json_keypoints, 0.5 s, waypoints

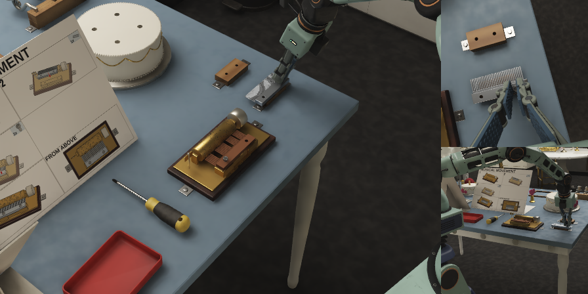R 696 -263 826, 32 6 -95, 20 -98 1, 10. Base. Camera -134 626 1859, 52 -44 -73, -64 -77 1
{"arm": {"points": [658.0, -270.8, 939.7, 693.4, -249.0, 826.2, 699.4, -277.9, 826.4]}, "base": [0.0, 0.0, 0.000]}

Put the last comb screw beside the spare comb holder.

{"arm": {"points": [658.3, -269.8, 946.5, 692.0, -243.2, 832.6, 700.2, -283.0, 833.0]}, "base": [0.1, 0.0, 0.000]}
